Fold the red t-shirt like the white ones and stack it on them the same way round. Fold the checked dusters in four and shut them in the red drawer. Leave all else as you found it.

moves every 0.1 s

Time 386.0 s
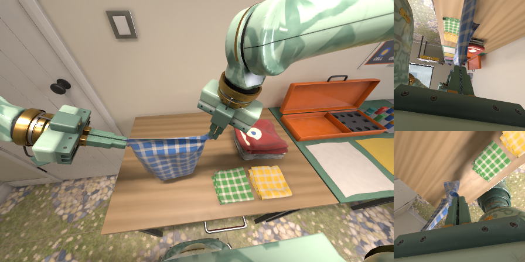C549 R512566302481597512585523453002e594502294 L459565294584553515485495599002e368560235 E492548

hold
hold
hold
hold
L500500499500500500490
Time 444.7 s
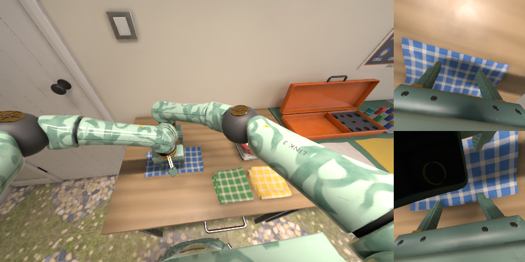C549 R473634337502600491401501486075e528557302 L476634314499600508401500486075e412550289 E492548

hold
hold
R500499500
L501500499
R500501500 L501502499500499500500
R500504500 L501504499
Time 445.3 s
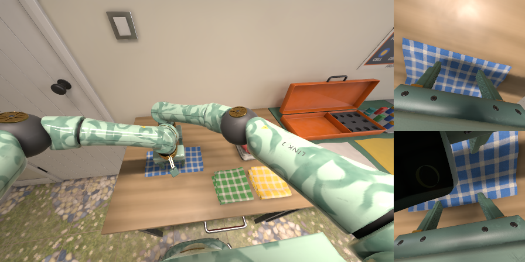C549 R473634337501600491401500486075e527558301 L476634314499600509401500486075e413551289 E492548

R500507499 L501508499
R500509498 L501510499
R500510499 L501511499
R500510499 L501510499
R500508499 L501509499
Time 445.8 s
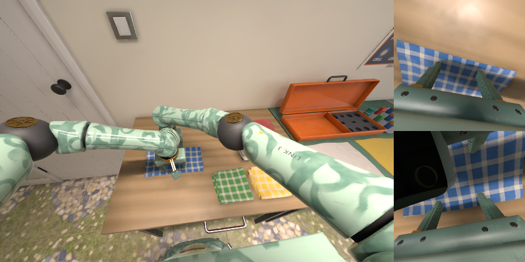C549 R473639337502600491401500486075e525561299 L477639314499600509401500486075e414555289 E492548

R500506499 L501507499
R500502500501501501500
hold
R501499500
hold
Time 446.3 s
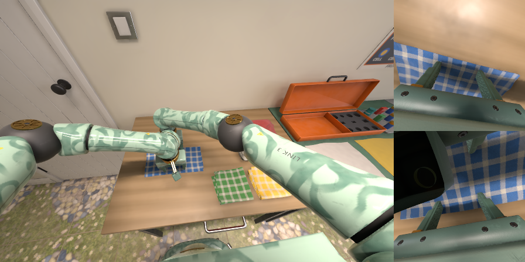C549 R473641337501600492401500487075e526562299 L477641313499600509401500486075e414556289 E492548

hold
R500500500
R500501500 L500501500
R500502499 L500502500
R500503499 L500503500
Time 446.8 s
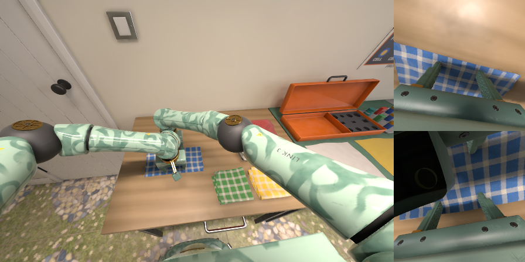C549 R473642337501600492401500487075e526562299 L477642314499600509401500486075e415556289 E492548

R500504499 L500503500
R500504499 L500503500
L500504500
hold
hold
L500503500
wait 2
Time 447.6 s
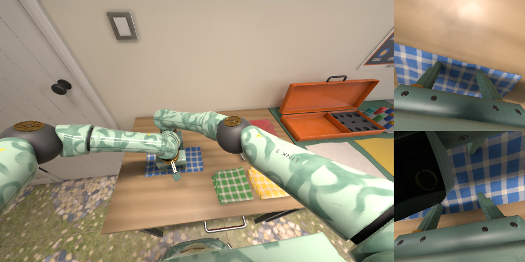C549 R473642337501600493401500487075e525563299 L477643314499600509401500486075e415557289 E492548

R500503499499500500494 L500503500500500500493
hold
hold
hold
R501503499500499500494 L500503500500500500496
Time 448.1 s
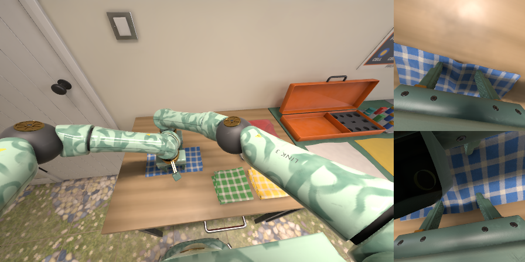C549 R472642337501600492401500487064e525563299 L477643314499600509401500486065e415557289 E492548

hold
hold
hold
R501503499499500499495 L499503499500500500493
hold
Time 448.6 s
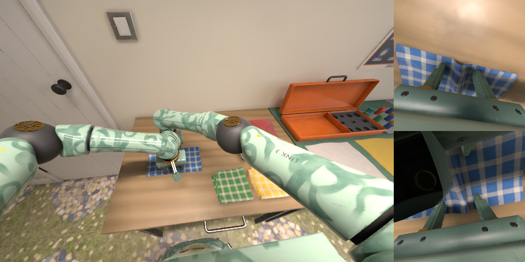C549 R472642337501600492401500486059e525563299 L477643314499600509401500486058e415557289 E492548

R500504499
R501504499500500500500
R501503499500500500495 L500503500500500500496
hold
hold
hold
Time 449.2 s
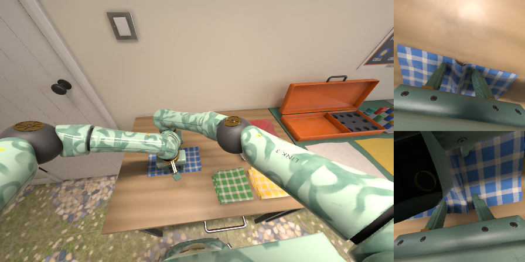C549 R473642337501600492401500486054e525563299 L477643314499600509401500486054e415557289 E492548

R501503499499500500494 L499504500500500500494
hold
L499503499
hold
R501504499500500499495 L500503500500500500495
hold
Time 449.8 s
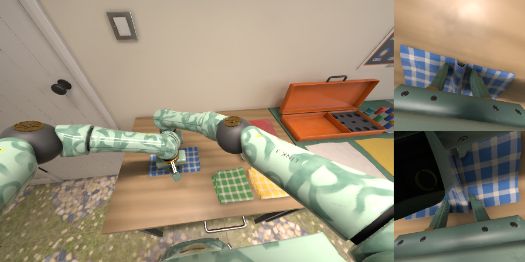C549 R473642337501600492401500486044e525563299 L477643314499600509401500486044e415557289 E492548

hold
R501503500 L499504500
R501503500499500500495 L499503500500500500494
hold
R501504499
hold
R501503499
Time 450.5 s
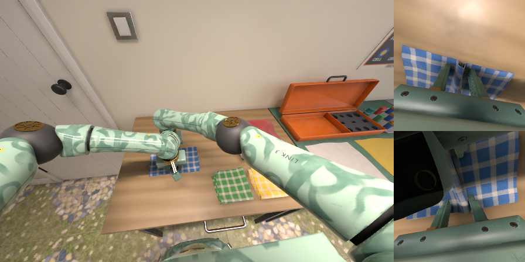C549 R472642337501600492401500486039e525563299 L477643314499600509401500486038e415557289 E492548

L500504499
hold
hold
L500503500
hold
hold
R501503499500500500493 L499503499500500500494
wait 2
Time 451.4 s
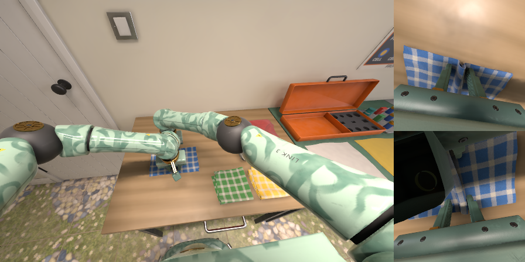C549 R472642337501600493401500486032e525563299 L477643314499600509401500486033e414557289 E492548

L500504500
R501504499499501500495 L500504500500500500494
hold
L499503499
hold
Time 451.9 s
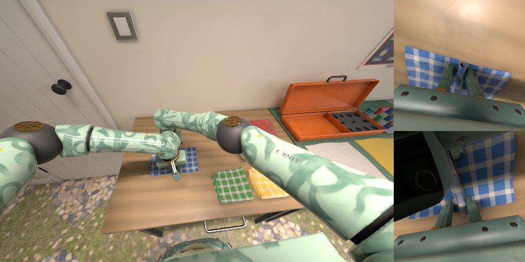C549 R472642337501600492401499487028e525563299 L477643314499600509401500486027e414557289 E492548

R501503500500500499493 L500503500500500500494
hold
hold
L499504499
R501504499499500500494 L499504499500500500494
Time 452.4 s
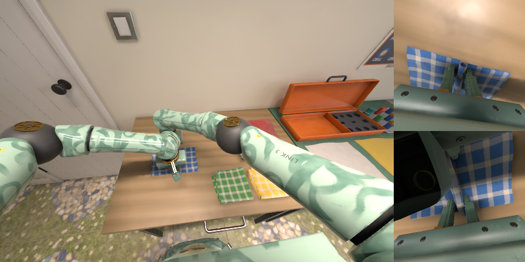C549 R473642337501600492401500487016e525563299 L477643314499600509401501486016e414557289 E492548

hold
R501503499 L500503500
hold
R501503499500500500495 L500504500500500500494
hold
L499503499
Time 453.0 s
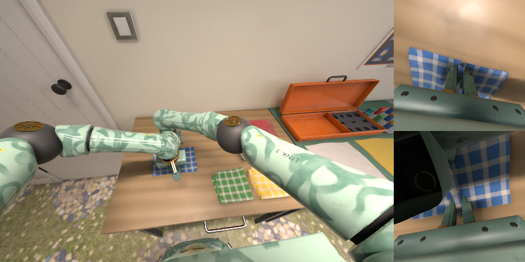C549 R473642337501600493401500487012e525563299 L477643314499600509401501486012e414557289 E492548

hold
R501504499499500500494 L499503499500500500494
R501504500499500500494 L499503499499500500494
hold
R501503499 L500504499
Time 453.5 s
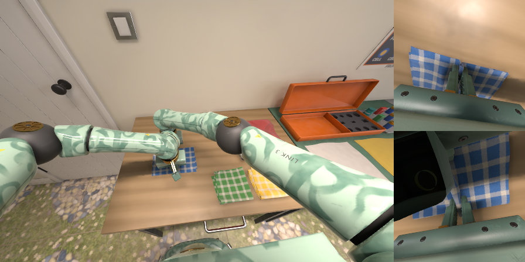C549 R472642337501600492401500486011e525563299 L477642314500600509401501486007e414557289 E492548

R501503499500500500495 L500504499500500501500
hold
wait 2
L499503499
R501504500
hold
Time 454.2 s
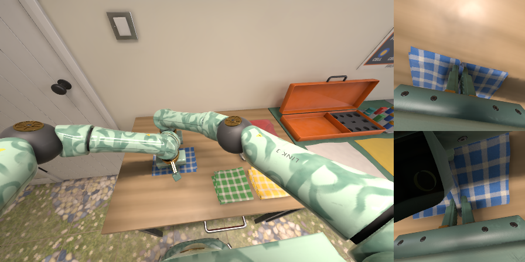C549 R473642337501600492401499486010e525563299 L477642314499600510401500486007e414557289 E492548

L499504499
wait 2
R501499499 L499499499
R501494499499500499500 L499493499
R501486500499499499500 L499486499499499500490
R501479499 L500479499
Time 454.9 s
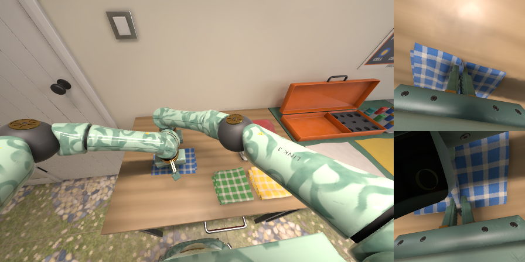C549 R473639337501600491401500486010e526561300 L477640313499600509401500485005e414555289 E492548

R502477499499500499500 L500476499500500500500
R503477499498501499500 L500476500500502501500
R504477499498503500500 L500476500500504501500
R505477499499506500500 L501476501501506500500
R506477499499507500500 L501477500501507500500
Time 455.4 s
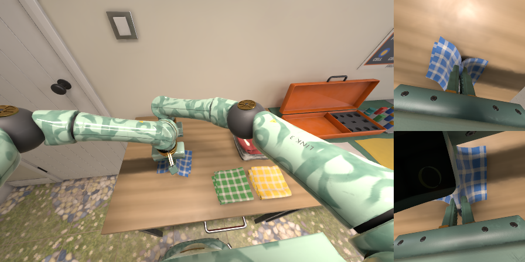C549 R474627337501599490400500490010e532554304 L477627314499600510400500490005e412547289 E492548

R507478500499507500500 L501478500500507500500
R509479500499508500500e514483509 L501479500500508500500
R510480500499510500500 L502480501501510500500
R511483500499512499500 L501484501501512500500
R511487500499514499500 L501487501500514500500
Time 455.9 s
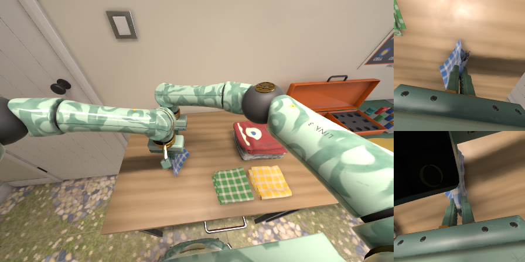C549 R479616337500599489400500507010e540546308 L477616314501599511400500507005e410540289 E492548

R511490499500515500500 L501490502500515500500
R511491499500515500500 L501491502500515500500
R512492499499515500500 L501492502500515500500
R513492499499515500500 L501492503500516500500
R513493498500515500500 L501493504500516500500
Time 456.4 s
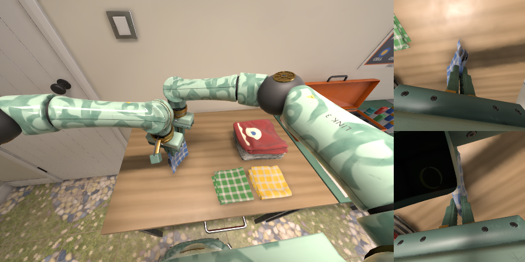C549 R485612336496599488406500534010e549541310 L478612316504599510406500534005e408540288 E492548

R513493498500516500500 L501493504500515500500
R513494498500516500500 L500494504501515500500
R512496498500515500500 L500496504501515500500
R511497497500515499500e511491501 L501497504500515500500
R511498497499515500500e510490501 L502498503500515500500
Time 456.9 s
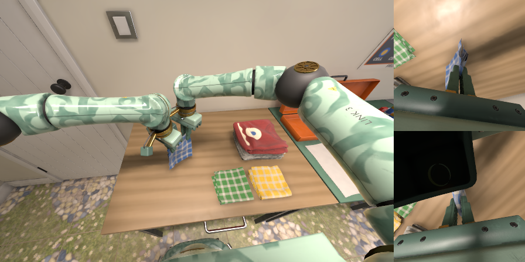C549 R491609335493599490419500559010e558536311 L478609318507599509419500558005e407541288 E492548

R510498497499515500500 L502499503500515500500
R510499497500515500500 L502500504500515500500
R510500497500515500500 L502500504500516500500
R510500496500515500500 L502500504501516500500
R509500496500515499500 L503499505501515500500
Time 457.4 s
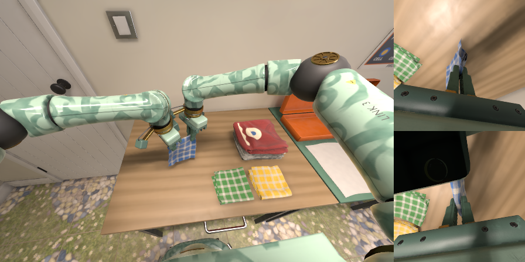C549 R496609334491599492438500579010e564532311 L479609320510599507438500579005e408543288 E492548

R509499496500515499500 L503499505500515500500
R509499496500515500500 L503500505500515500500
R509500495500515500500 L504500506500515500500
R509500495500515500500 L504499506500515500500
R508499495500515500500 L504499505500515500500
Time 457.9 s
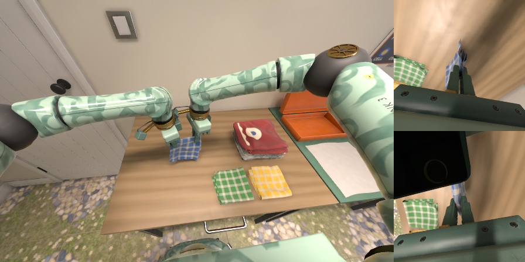C549 R500609332489599495462501593010e570529310 L481609323511599504462501593005e410545289 E492548

R508499494500515500500 L504500506500515500500
R508499494500515499500 L504500506500515500500
R506499496500512499500 L504500505501512500500
R505500497500508500500e503492498 L503499503501509500500
R503500498500504500500e501495499 L501499502500505500500
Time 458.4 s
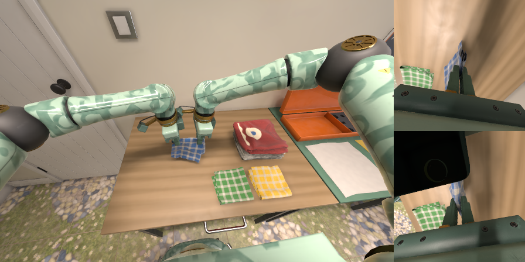C549 R504609330489599497485501599009e573525309 L483609326512599502485500599005e413547290 E492548

hold
R500500499
hold
hold
hold
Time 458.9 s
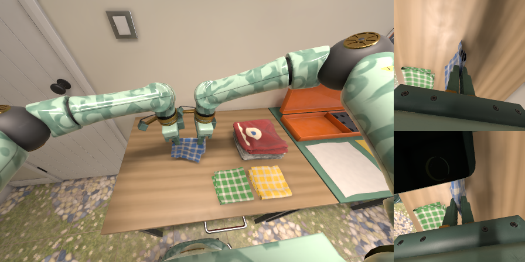C549 R504609329489599498486501599009e573525309 L483609326512599501486501599005e413548290 E492548

hold
hold
hold
hold
hold
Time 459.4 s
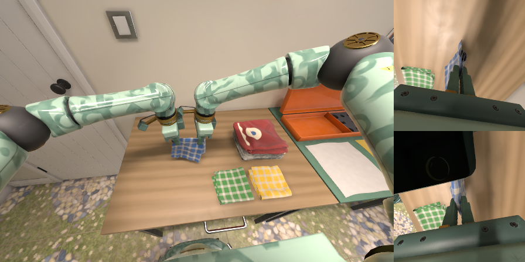C549 R504609329489599498486501599009e573525309 L483609326512599501486501599005e413548290 E492548

hold
B498500500
B490501500
B475503501
B460505501
B451506502
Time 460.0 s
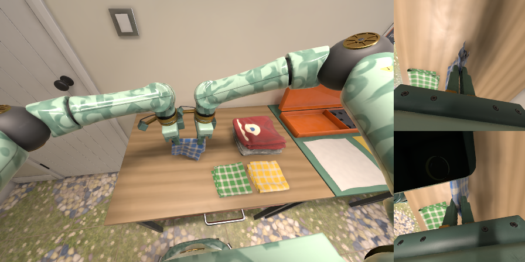C549 R504609329489599497486501599009e573525308 L483609326512599501486501599005e413547289 E492548

B447507502
B450506502
B460505502
B474503501
hold
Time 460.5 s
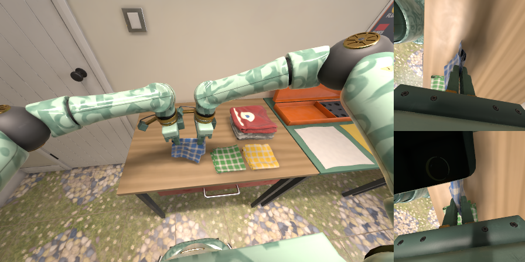C549 R504608330489599498486500599009e573525310 L483609327512599502486500599005e413548291 E492548

hold
hold
hold
hold
hold
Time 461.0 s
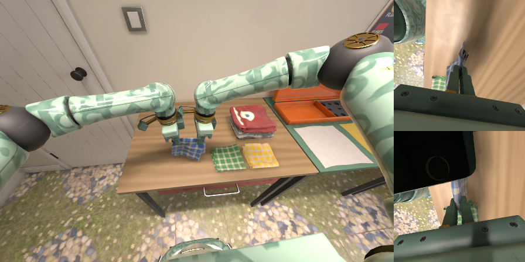C549 R504609329489599498486501599009e573525310 L483609327512599501486501599005e413548290 E492548

hold
hold
hold
hold
R500500502503500500500 L500500502503500500500
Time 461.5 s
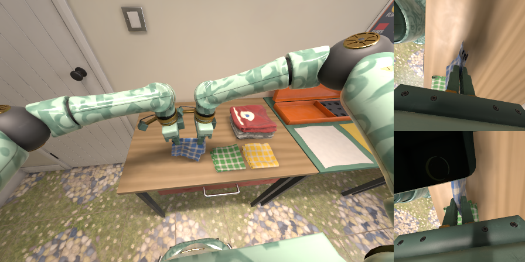C549 R504609329489599498486501599009e573525309 L483609326512599501486501599005e413548290 E492548

R501500504506500501500 L500500504506500501500
R501500506510500502500 L500499506510501502500
R501500508513500502500 L500499508512501502500
R500500509514500502500 L499500509514500502500
R500501509514501502500 L499501510514500503500
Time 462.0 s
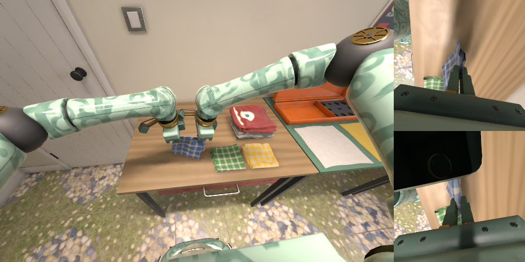C549 R504609333486598516486483598009e574523309 L483609330510598518487483598005e412548289 E492548

R500501509514501502500 L499501510514500503500
R500501510514500502500 L499501509514500502500
R499503510514500502500 L498502509514500502500
R499505510514500502500 L498504510514500502500
R499506509514500502500 L498506510515500503500
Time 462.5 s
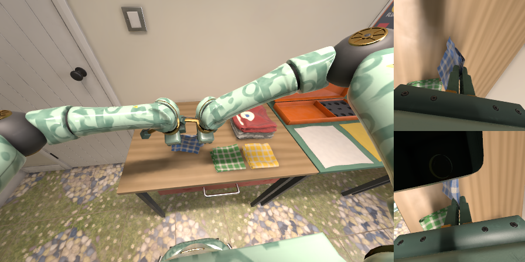C549 R504611338483591539488459590004e574523309 L483611336506591542488459590005e411550289 E492548

R500507506514500502500 L498508507514500502500
R500510499513500502500 L499510500513500502500
R501512493512500501500 L500512493512500502500
R502512490510500501500 L501512490510500502500
R502511488509500502500e502521502 L501512489508500501500
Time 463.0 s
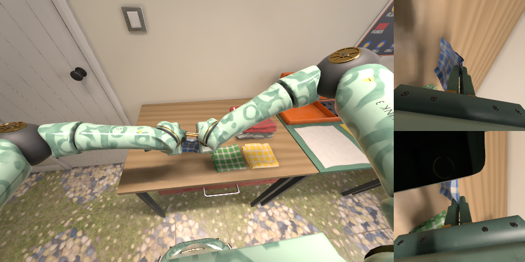C549 R504616338481580557489440579004e573531310 L483616335504579561490440579005e411557287 E492548

R502512488507500501500e505527501 L501512488507500501500
R501512488505500501500 L501512487506499501500
R502512487505500501500 L501512488505499501500
R502512486505500501500 L502512487504500501500
R502511486 L502512487503500501500
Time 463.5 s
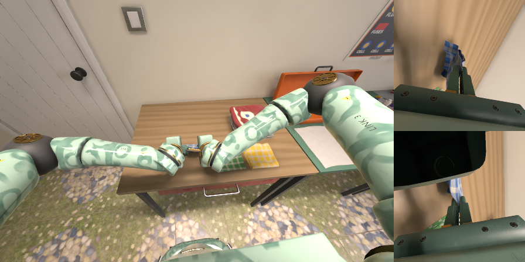C549 R505622331480573566491432573004e574543310 L483622329502573568491432573005e412564285 E492548

R502511486502500500500e502521498 L501511486503500500500
R502511485503500500500e506525497 L502511485503500500500
R502511485e504525496 L502511485
R503511485502500500500 L502511486502500501500
R502511486502500500500 L502511486
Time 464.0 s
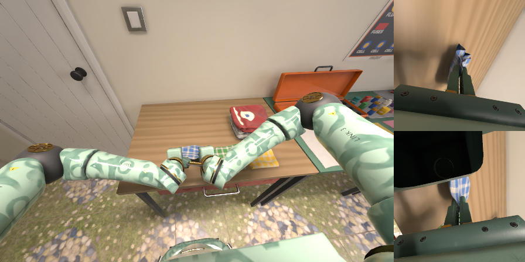C549 R506628324480570568491429570004e575554309 L484628321502570571491429570005e413571283 E492548

R502511486 L502512486
R502510486501500500500 L501512486501500500500
R502511485 L501511486e504510496
R502511485e502518494 L502511486e504509496
R502509488e505519493 L501509488e504508497
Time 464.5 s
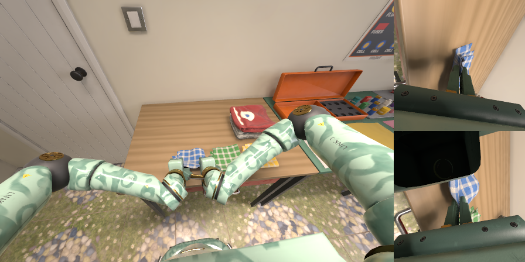C549 R507634317480569569491428569004e575562307 L485634314502569572491428569005e414576281 E492548

R502506491e506516494 L501506491
R501503495 L500503495
L500501498
hold
hold
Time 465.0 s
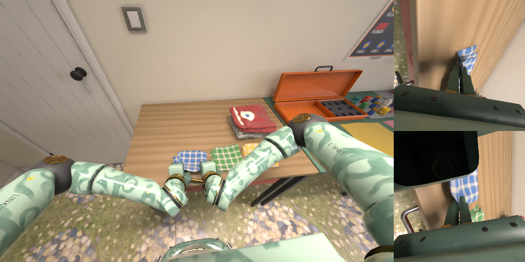C549 R507636314480569569491428569004e576566305 L486636311502569572491428569005e415578280 E492548

R500500500500500501505 L500499500501500500510
L500499500501500500505
R500499499 L500500500
hold
L500500500500500500497
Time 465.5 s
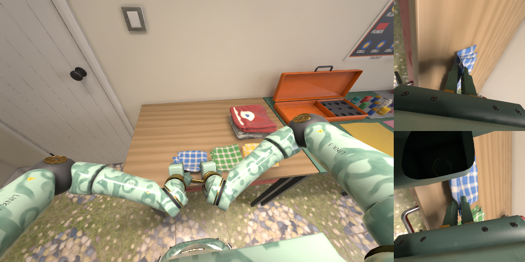C549 R507636314479569569491428569008e576566305 L485636312502569573491428569005e415578280 E492548

hold
R500500500501500500509 L500499500500500500512
hold
hold
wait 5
R501498496 L500499495
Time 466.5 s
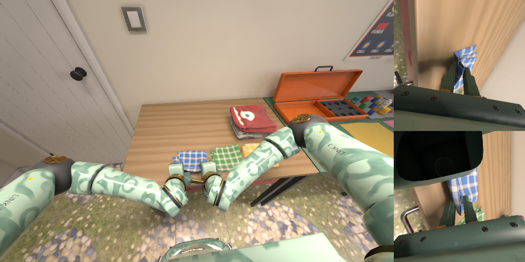C549 R507636314479569570491428569017e576566305 L485636312502569572491428569017e415578280 E492548

R502497493499500499500 L501498492
L501498494e496519485
R501499498500500500500 Le493532472
L499500499e493538464
L499500499e497536463
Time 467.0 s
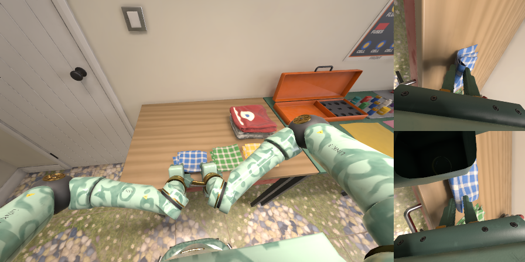C549 R508635313480569569491428569017e577567305 L486635310502569572491428569017e412589270 E492548

Le501534462
Le505532461
L499500499500500501500e509530461
Le513528461
Le516525460
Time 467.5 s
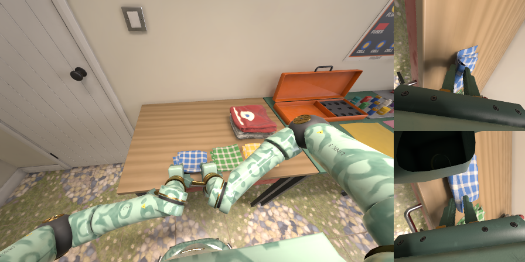C549 R507635313479569569491428569017e577567305 L486636310502570572491429570017e415605251 E492548

Le519523460
Le522520460
Le525517461
L501500499e528514461
R501499497 L501499496e526511466
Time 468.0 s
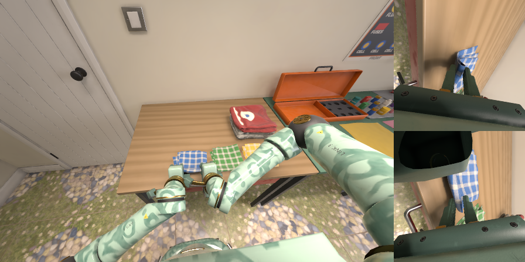C549 R507636313479569569491428569017e577567305 L486636310502570572491429569017e427615230 E492548

R502495491 L501495490e517506475
R503492485499500499500 L502491485500499500500
R504490484 L502490483499499500500
R504489485498500500500 L502489484498500499500
R504487488497500500500 L500487487497500499500
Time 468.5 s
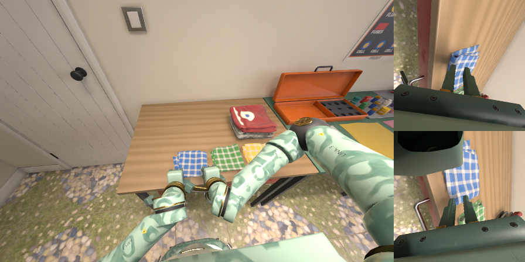C549 R509632306480571568490430570017e578568304 L486632303502571571491430570017e433617220 E492548

R503485491496500499503e504490504 L498485490496500500503
R503484495494499499500 L496484493494500499500
R503483498493499500500 L495483496493500498500
R505483501492500500500 L494484497492500498500
R507483502492500499500 L493484498493500499500
